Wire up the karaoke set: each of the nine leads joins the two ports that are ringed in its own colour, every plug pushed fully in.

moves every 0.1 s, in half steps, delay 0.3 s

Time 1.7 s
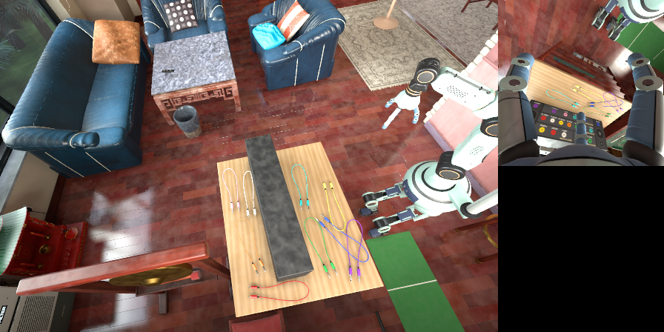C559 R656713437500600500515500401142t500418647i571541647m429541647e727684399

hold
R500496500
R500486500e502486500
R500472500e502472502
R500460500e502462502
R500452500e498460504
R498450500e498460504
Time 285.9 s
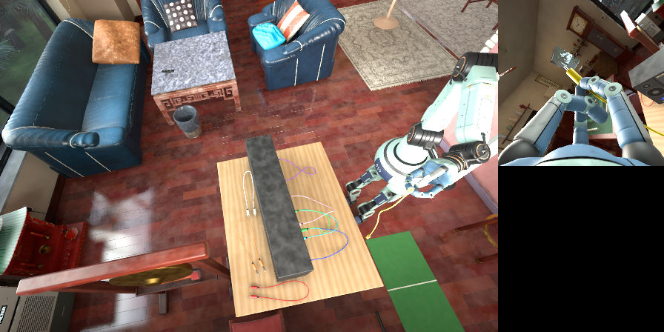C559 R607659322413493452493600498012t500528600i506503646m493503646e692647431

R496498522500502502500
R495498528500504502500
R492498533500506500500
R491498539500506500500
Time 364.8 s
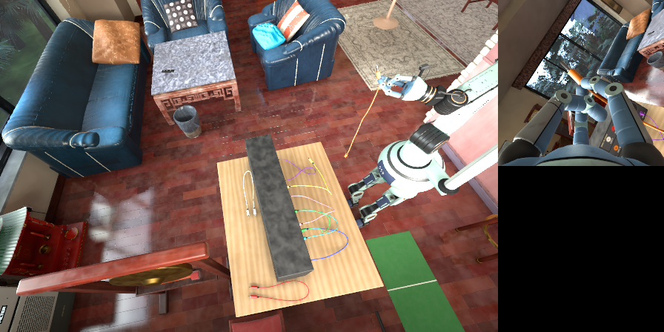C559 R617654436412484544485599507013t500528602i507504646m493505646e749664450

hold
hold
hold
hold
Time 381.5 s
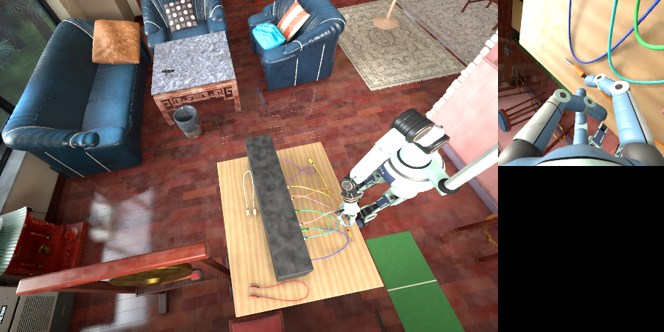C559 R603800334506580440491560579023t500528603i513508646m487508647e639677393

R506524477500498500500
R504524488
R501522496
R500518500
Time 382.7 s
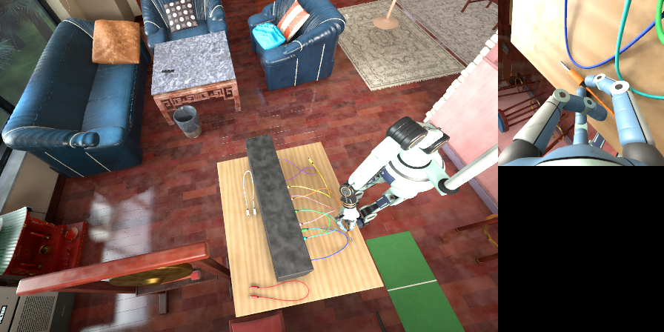C559 R604808330507580440490560579023t500528603i513508646m487508647e636683388

Ri492495496m508495496
Ri489495495m512495494
Rt500500497i488496493m514496492
Ri486497492m516498491
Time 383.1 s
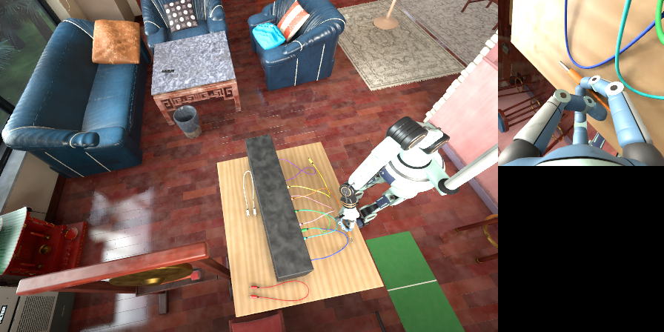C559 R604808330507580440490560579013t500528603i507502645m493502645e636683388

Ri484499491m517500491
Ri483501491m518502491
hold
hold
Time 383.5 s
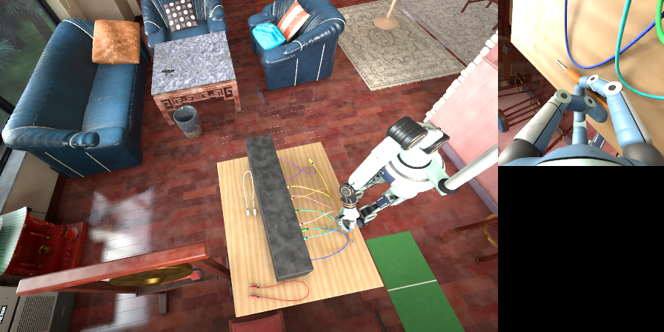C559 R604808330507580440490560579012t500528600i507501645m494501645e636683388

hold
R500488500
R500476500
R500468500
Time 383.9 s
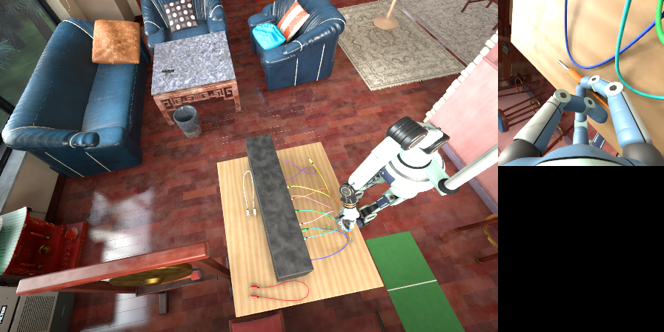C559 R604808330507580440490560579012t500528600i507503645m494503645e636683388

R500464500
R500472500
R500484500
R500494500
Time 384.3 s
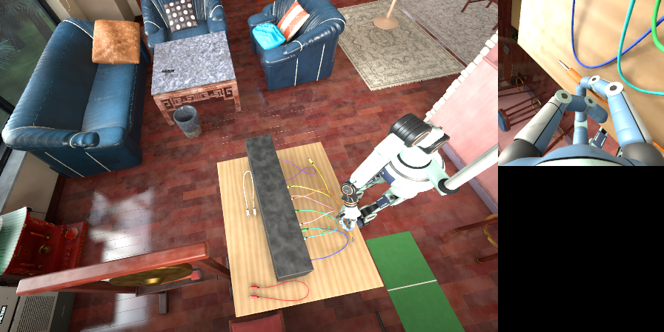C559 R604801330507580440490560579013t500528600i507503645m494503645e639678390

hold
R500498500
hold
hold
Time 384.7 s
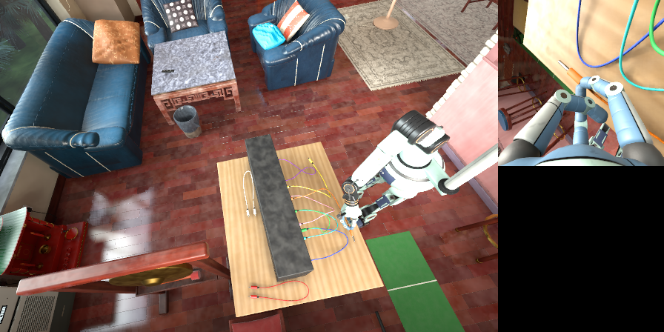C559 R604799330507580440490560579013t500528600i507503645m494503645e640677391

hold
R502480500500504502500
R504458503499510506500
R503436505500522510500
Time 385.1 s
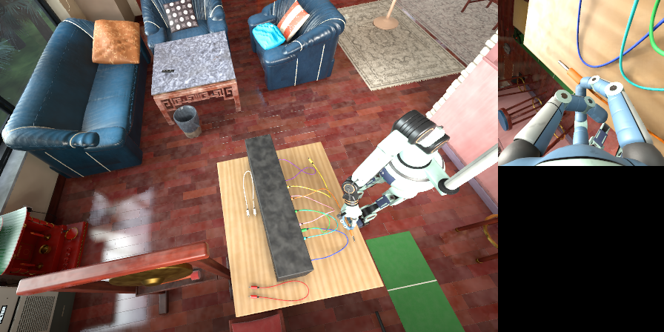C559 R604799330507580440490560579012t500528600i507503645m494503645e640677391

R503422507500534512500
R497412510500540514500
R486410512500544516500
R473412518498548516500
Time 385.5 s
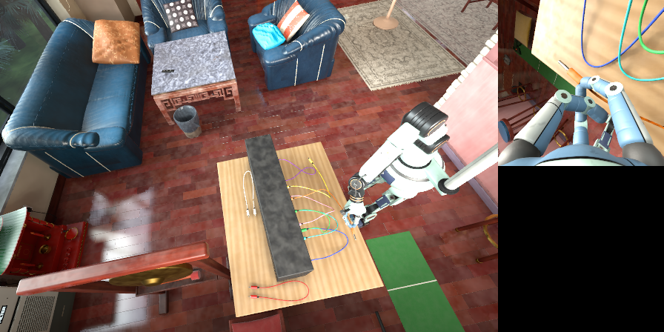C559 R604786331492580440499560580013t500528600i507503645m494503645e651666395

R460416522496552514500
R446424524497554508500
R436432523497554506500
R443454516497540506500
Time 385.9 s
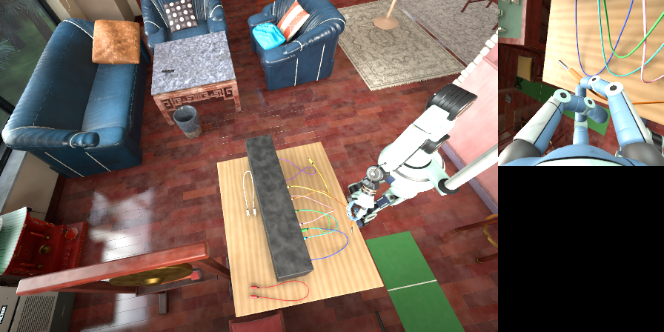C559 R598766335463576447521563575013t500528600i507503645m494503645e668655402

R462478508498524502500
R471488506498520498500
R473486506498518498500
R473486506498516498500
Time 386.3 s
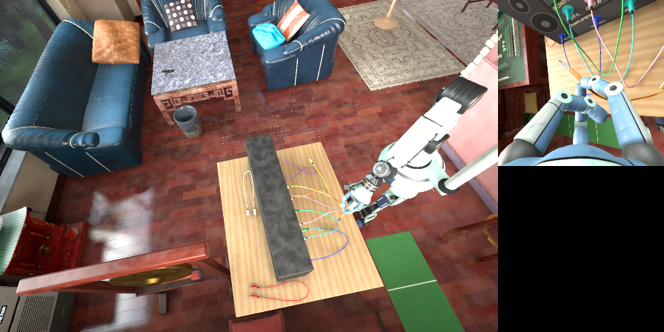C559 R587756339446574459541565564013t500528600i507503645m494503645e671653404

R471486508498516498500
R456488508499526496500
R430490510495540491500
R409494511492550487500
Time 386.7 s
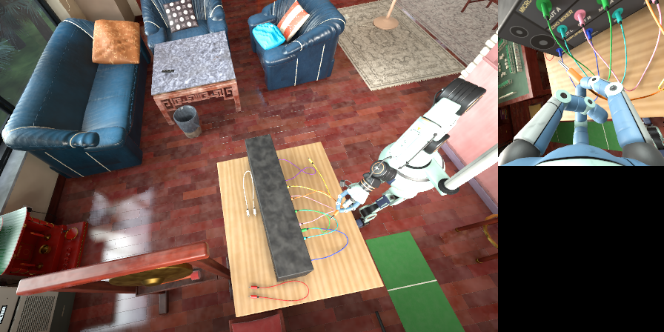C559 R581754341442574465550566557013t500528600i507503645m494503645e670654403

R404502508492552485500
R413510503492546487500
R432514498492534489500
R448512496493522493500
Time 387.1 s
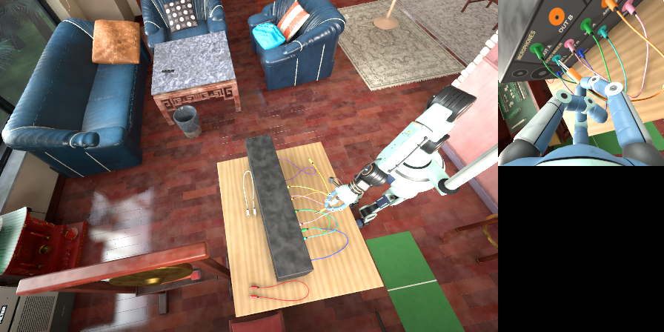C559 R563753343441578482572562533012t500528600i507503645m494503645e660660397

R464510497496514497500
R478508499
R488504498498502502500
R494502499
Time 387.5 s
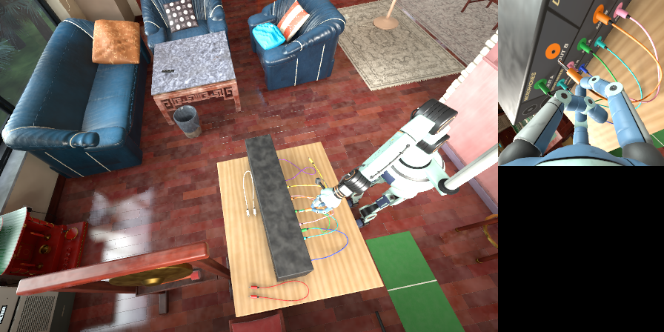C559 R551756343443582489580558515013t500528600i507503645m494503645e651667392

hold
hold
hold
hold
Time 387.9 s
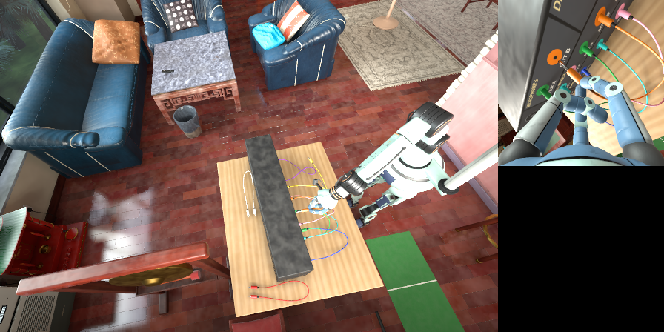C559 R549756343443581489580558514013t500528600i507503645m494503645e650668392

R498498502501498496500
R494498501501496494500
R492498501501496494500
R492498499
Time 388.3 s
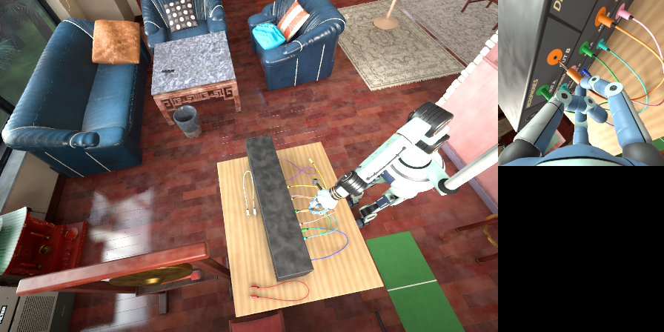C559 R549756343444582489581557514013t500528600i507503645m494503645e650668392

R492500499
R490500499
R486500498
R484500498
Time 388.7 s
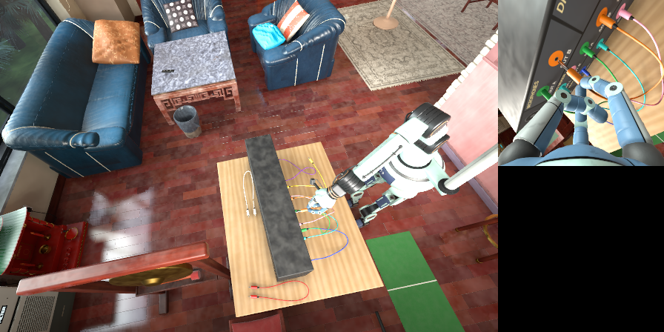C559 R547756343446583488582555516013t500528600i507503645m494503645e648669392

R488500498
R494500499t500499499m514499492
Rm514499493
hold
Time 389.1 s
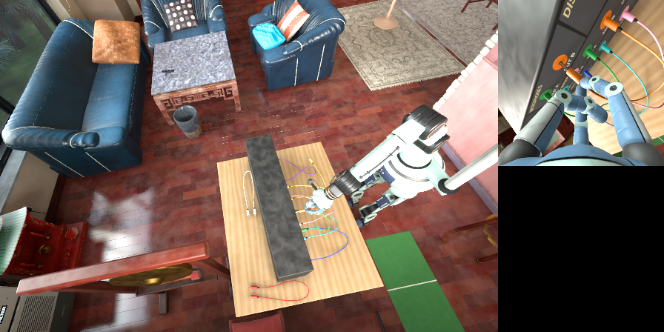C559 R544756342446583488582555516012t500528600i507504645m494504645e646671391

hold
hold
Rt500500501
hold
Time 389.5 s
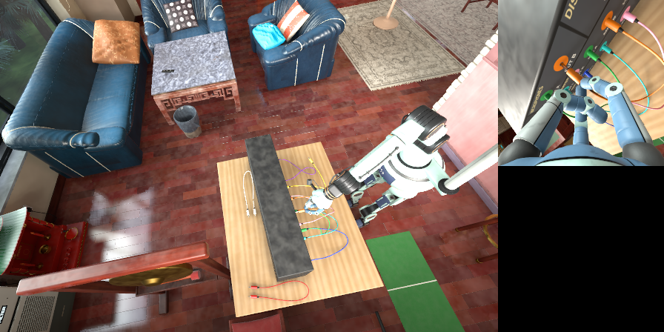C559 R544756342446583488582555516012t500527599i506504645m494504646e646671391

Rt500501503
R494500497500500502500
R488500496499500504500
R480498497499500506500
R472496496499500506500i484495490m515496492
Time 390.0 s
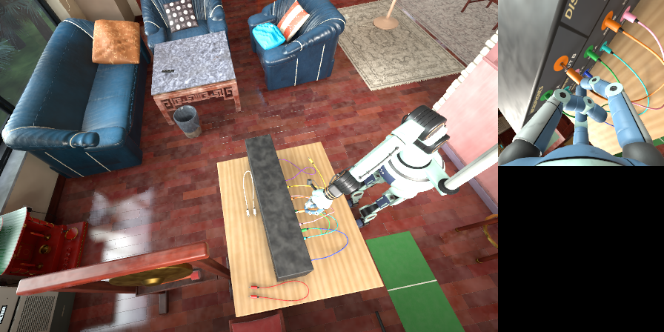C559 R544756342446583488582556516013t500528602i506505646m494504646e646672391

R469498493i484493490
R469496493
R467500493
R467502493
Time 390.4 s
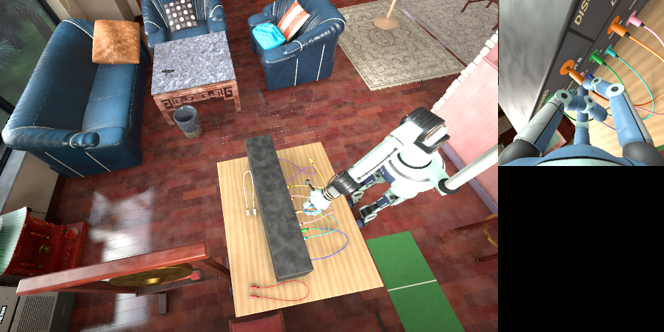C559 R540755341443582488580558516019t500528602i507511647m494510647e644673390

R471504494
hold
hold
hold
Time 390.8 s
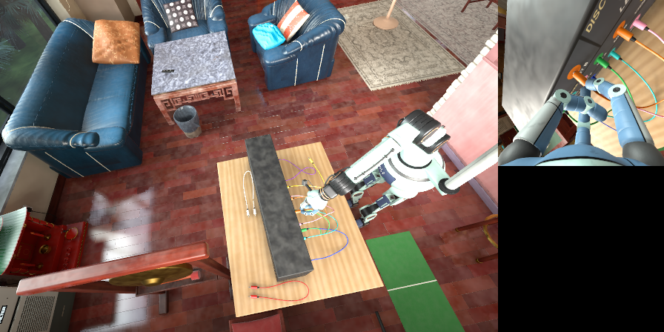C559 R537754341444582488580557516022t500528602i508512647m493513648e642676390

hold
R483504495
R481502495
hold
R481502495
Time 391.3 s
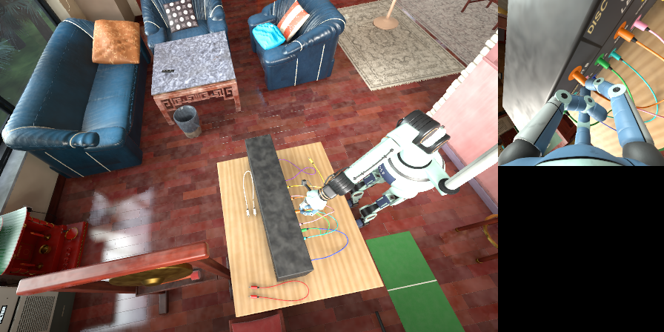C559 R537754341444582488580557516022t500528602i508512647m493513648e642676389

hold
hold
Ri499500500m497490496
Ri500499500m482487498
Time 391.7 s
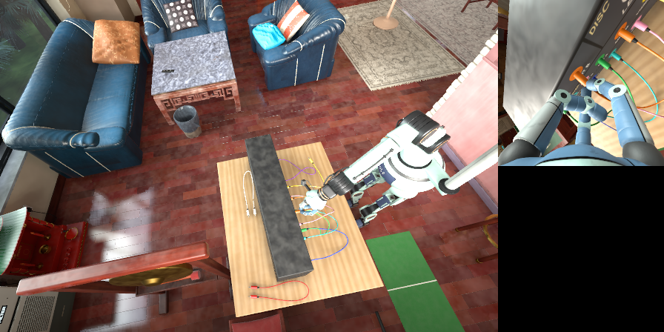C559 R536753341444582488581557516025t500528602i507514647m493515648e641676389

Ri500499500m479489498
R490508497i499495499m488493498
R498504498i496495498m503502500
Ri494496498m510504501
Ri492497497m510505501
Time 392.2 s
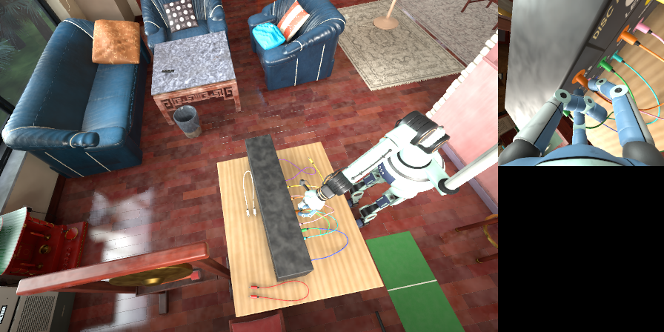C559 R534754341443582488580558516030t500528602i510515648m477503646e641677389

Ri490499496
Ri488501496m503501500
Ri488503495
Ri488504495
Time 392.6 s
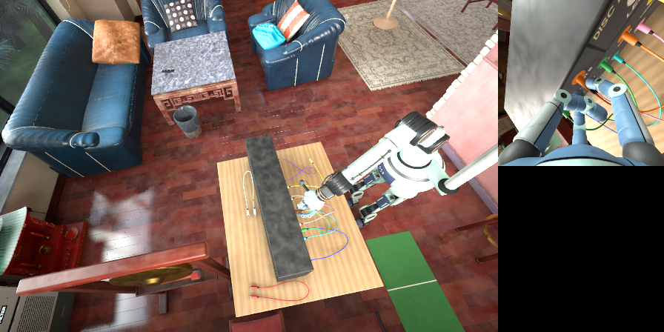C559 R534754341443581488580558516024t500528602i509512648m485507647e641677389

Ri489505495
R505500495i490505495m501500500
R524492500m502500500
R547482507500500498500i491505496
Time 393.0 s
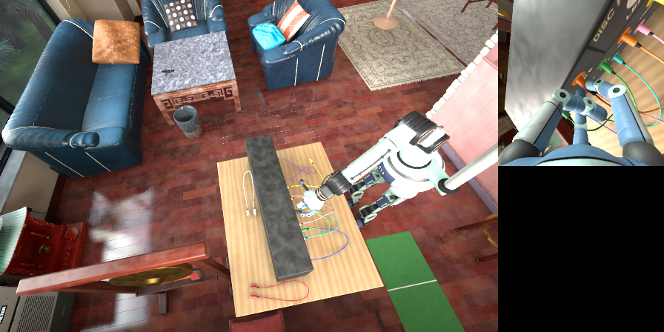C559 R534754341443581488580558516024t500528602i507514647m486508647e641677389

R574470521503502496500i493502497m501500500
R589464538503504494500i504495501
R593464551503506496500i511492503m499500500
R592466559503506496500i512492503
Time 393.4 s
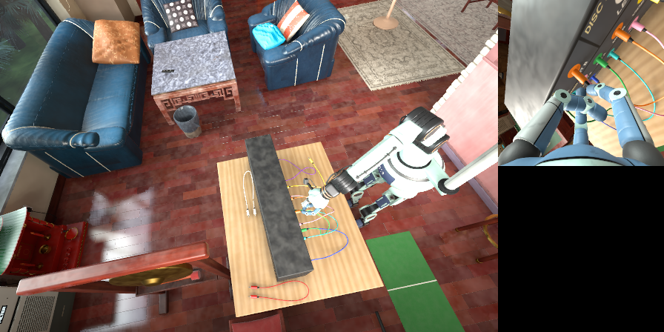C559 R543750343443582489580558516025t500528602i499519644m487508647e648669392

R589468564503508496500i509494502
R586470570502510498500
R582472573502510500500
R581472577500510500500
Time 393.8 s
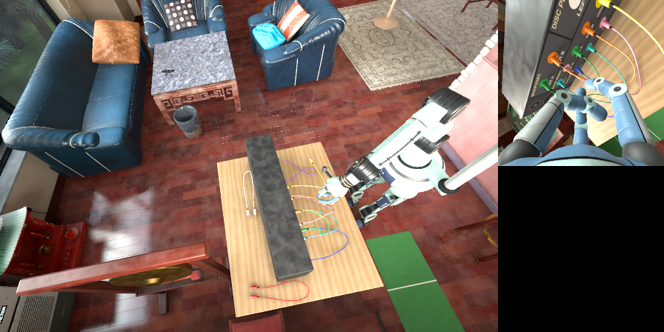C559 R563743355444583492582556513022t500528602i510510647m487508647e665656402

R579474579500512502500i501500500
R575476580499512504500
R561482568500510502500
R546486556500510502500
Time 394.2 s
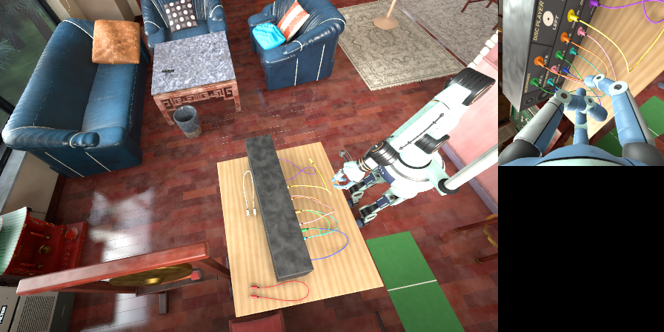C559 R581737372442581496581558507023t500528602i512508647m487508647e684649414

R530490539
R520494525500504500500
R512498514
R505500507
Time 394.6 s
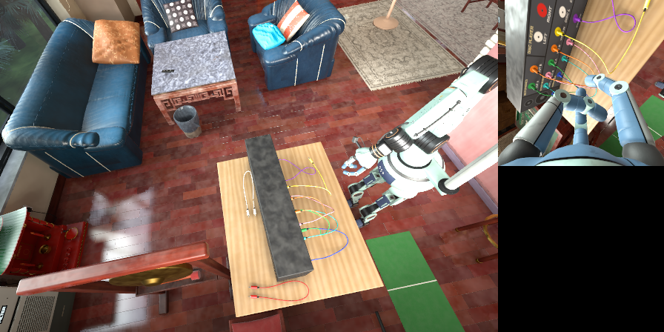C559 R592734384440580499580560501023t500528602i513508647m487508647e697647422

hold
hold
hold
hold
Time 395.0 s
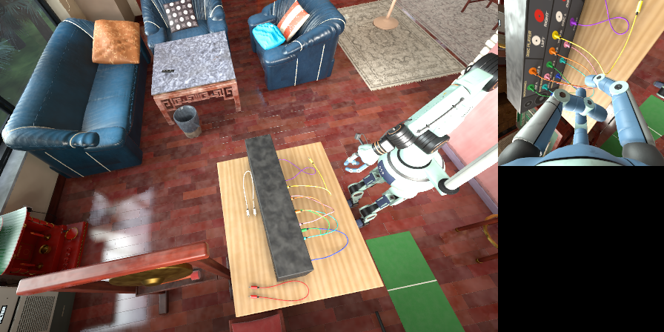C559 R594734386440580500580560500023t500528602i513508647m487508647e700646423

hold
B500499501
B499497503
B498494505
B497491506
B496489508
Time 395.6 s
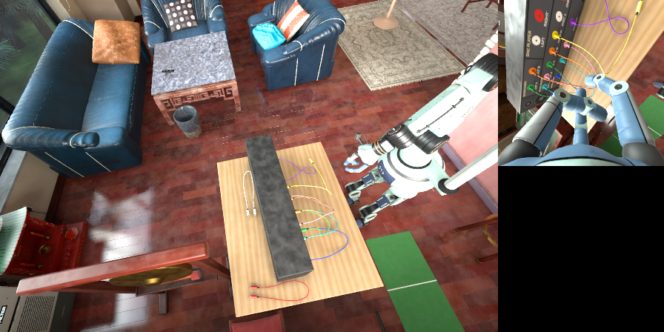C559 R594734386440580500580560501023t500528602i513508647m487508647e699646424

B495487510
B495485512
B495482513
B494480515
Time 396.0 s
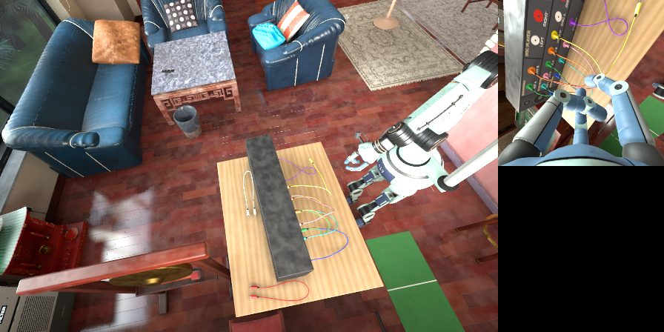C559 R595734389440580498580560503023t500528602i513508647m487508647e700646429

B493478517
B492476519
B492475520
B491473521
